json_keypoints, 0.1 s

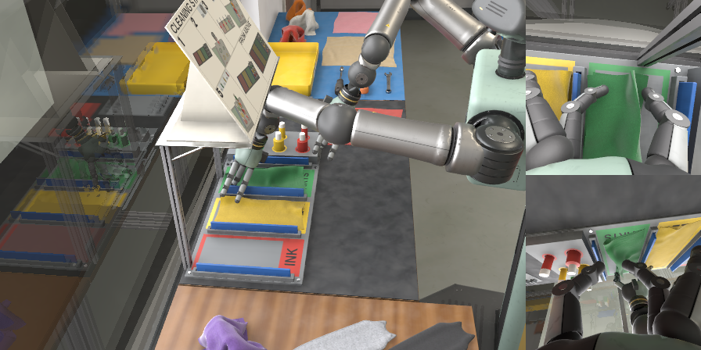R 527 -9 140, 43 15 -89, -19 98 8, 25, tips 0 -22 145, 23 103 129, 0 20 147, -23 101 131. L 776 102 33, 46 9 -89, 20 -98 0, 50, tips 0 53 146, 23 -102 129, 0 -15 147, -23 -102 130. Base. Camera 142 1447 1097, 30 -76 -58, -94 -33 -7
{"right": {"points": [475.6, -27.2, 246.2, 531.5, -30.8, 137.8, 523.2, 13.1, 141.3], "thumb": [0.0, -22.0, 144.7], "index": [23.0, 102.6, 128.9], "middle": [0.0, 20.5, 146.7], "ring": [-23.0, 100.7, 130.9]}, "left": {"points": [720.8, 90.9, 138.9, 782.4, 67.3, 32.7, 768.6, 135.8, 32.5], "thumb": [0.0, 52.9, 145.6], "index": [23.0, -102.3, 129.3], "middle": [0.0, -14.7, 146.6], "ring": [-23.0, -102.1, 129.7]}, "base": [0.0, 0.0, 0.000]}

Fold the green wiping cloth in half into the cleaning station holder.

{"right": {"points": [475.7, -27.4, 246.1, 531.7, -31.2, 137.6, 523.3, 13.2, 141.2], "thumb": [0.0, -22.1, 144.9], "index": [23.0, 102.5, 128.9], "middle": [0.0, 20.8, 146.2], "ring": [-23.0, 103.6, 128.0]}, "left": {"points": [720.8, 90.9, 138.7, 781.6, 71.1, 32.6, 769.4, 132.1, 32.4], "thumb": [0.0, 44.1, 146.1], "index": [23.0, -102.6, 129.0], "middle": [0.0, -15.7, 146.4], "ring": [-23.0, -103.8, 127.8]}}
